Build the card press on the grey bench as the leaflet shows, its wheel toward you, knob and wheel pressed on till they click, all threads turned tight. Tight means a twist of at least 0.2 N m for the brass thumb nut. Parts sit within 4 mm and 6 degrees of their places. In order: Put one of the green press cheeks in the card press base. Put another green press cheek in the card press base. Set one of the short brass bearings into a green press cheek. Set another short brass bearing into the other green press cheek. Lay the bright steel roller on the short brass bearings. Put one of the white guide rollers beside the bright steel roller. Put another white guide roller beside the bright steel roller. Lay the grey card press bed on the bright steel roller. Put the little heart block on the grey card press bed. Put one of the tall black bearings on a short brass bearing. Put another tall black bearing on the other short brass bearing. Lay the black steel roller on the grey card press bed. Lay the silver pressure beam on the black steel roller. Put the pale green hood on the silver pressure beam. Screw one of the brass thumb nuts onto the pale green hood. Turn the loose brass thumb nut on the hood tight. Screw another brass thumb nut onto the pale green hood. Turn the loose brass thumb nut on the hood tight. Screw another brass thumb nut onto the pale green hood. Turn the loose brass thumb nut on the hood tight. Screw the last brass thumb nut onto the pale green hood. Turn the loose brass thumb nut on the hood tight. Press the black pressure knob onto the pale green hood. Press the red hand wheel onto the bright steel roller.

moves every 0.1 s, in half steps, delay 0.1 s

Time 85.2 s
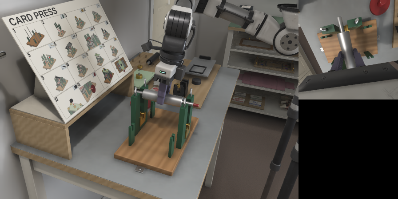C529 R515604435489599505537500593032e545541520

R503544499e492530499
R502540501e493528502
R502522501e496514499
hold
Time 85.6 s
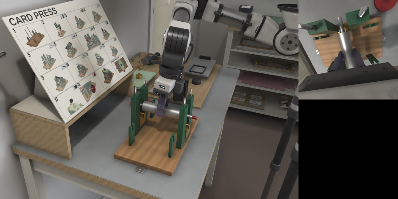C529 R515614435489599505537499593032e543546520

hold
R500494500
hold
R500496500500502500500
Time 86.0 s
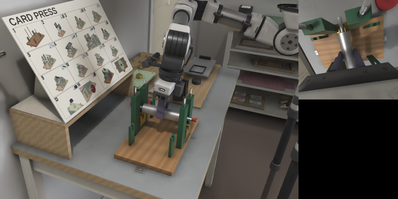C529 R515614435489599505537500593032e543546520

hold
hold
R502500501499500502500
R503506499
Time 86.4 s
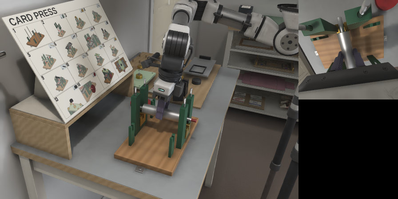C529 R515614434489599505538500592032e543546520

R501510498
R500508500
R502504501
hold
